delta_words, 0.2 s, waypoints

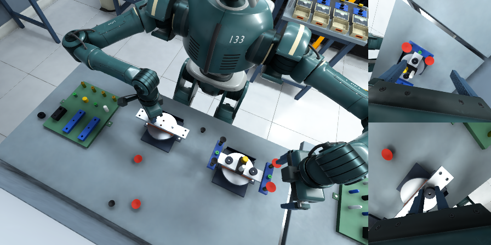R -88 658 362, -2 100 0, -49 -1 87, 26. L 310 541 97, 1 100 1, -11 1 -99, 110. Base. Camera 757, 5 89 46, 100 -6 0

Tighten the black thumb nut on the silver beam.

R right 1 up 1 tipnear 1 cw 27 close 11 L right 0 B500500500
